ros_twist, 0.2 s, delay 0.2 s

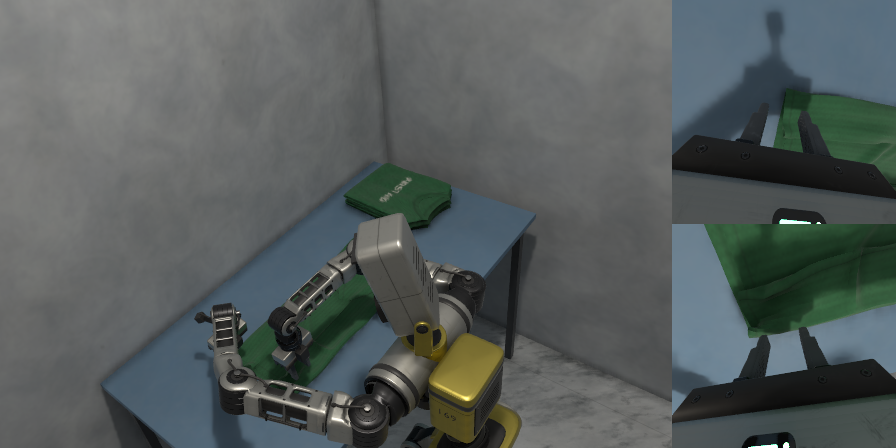R 400 81 72, 0 -8 -100, -3 -100 8, 41. L 618 143 74, 28 -8 -96, -3 -100 8, 42. Base. Camera -460 768 1404, 54 -58 -61, -79 -60 -13

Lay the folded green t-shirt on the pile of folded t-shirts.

right_twist: {linear: {x: 0.016, y: 0.091, z: -0.048}, angular: {x: -0.03, y: 0.01, z: -0.01}}
right_gripper: {position: 0.041}
left_twist: {linear: {x: 0.042, y: -0.035, z: -0.049}, angular: {x: -0.02, y: -0.05, z: -0.03}}
left_gripper: {position: 0.042}
cmd_vel: {linear: {x: 0.000, y: 0.000}, angular: {z: 0.00}}
